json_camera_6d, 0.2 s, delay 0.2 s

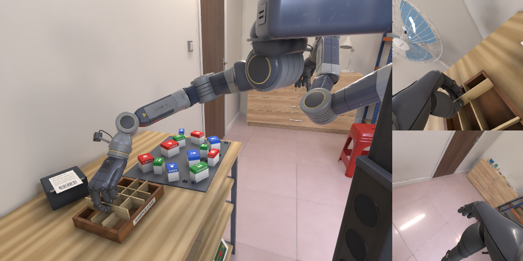R 473 -193 969, 5 93 37, 2 -37 93, 96, tips 15 -12 123, 21 106 124, 4 106 125, -13 107 122, -28 104 102. L -252 212 622, 5 95 31, 39 -31 87, 0, tips 14 -40 124, 24 -54 125, 6 -54 125, -10 -43 56, -22 -42 50. Base. Camera 1259, -5 -93 -37
{"right": {"position": [0.473, -0.193, 0.969], "rotation": [-0.998, 0.040, 0.040, 0.023, -0.367, 0.930], "gripper": 0.096, "thumb": [0.015, -0.012, 0.123], "index": [0.021, 0.106, 0.124], "middle": [0.004, 0.106, 0.125], "ring": [-0.013, 0.107, 0.122], "little": [-0.028, 0.104, 0.102]}, "left": {"position": [-0.252, 0.212, 0.622], "rotation": [-0.918, -0.081, 0.389, 0.394, -0.306, 0.867], "gripper": 0.000, "thumb": [0.014, -0.040, 0.124], "index": [0.024, -0.054, 0.125], "middle": [0.006, -0.054, 0.125], "ring": [-0.010, -0.043, 0.056], "little": [-0.022, -0.042, 0.050]}, "base": [0.000, 0.000, 0.000]}

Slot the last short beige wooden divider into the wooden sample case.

{"right": {"position": [0.473, -0.193, 0.969], "rotation": [-0.998, 0.039, 0.040, 0.023, -0.368, 0.929], "gripper": 0.096, "thumb": [0.015, -0.012, 0.123], "index": [0.021, 0.106, 0.124], "middle": [0.004, 0.106, 0.125], "ring": [-0.013, 0.107, 0.122], "little": [-0.028, 0.104, 0.102]}, "left": {"position": [-0.250, 0.222, 0.625], "rotation": [-0.917, -0.118, 0.380, 0.398, -0.305, 0.865], "gripper": 0.000, "thumb": [0.016, -0.049, 0.121], "index": [0.023, -0.049, 0.123], "middle": [0.006, -0.048, 0.122], "ring": [-0.010, -0.044, 0.056], "little": [-0.022, -0.042, 0.050]}, "base": [0.000, 0.000, 0.000]}
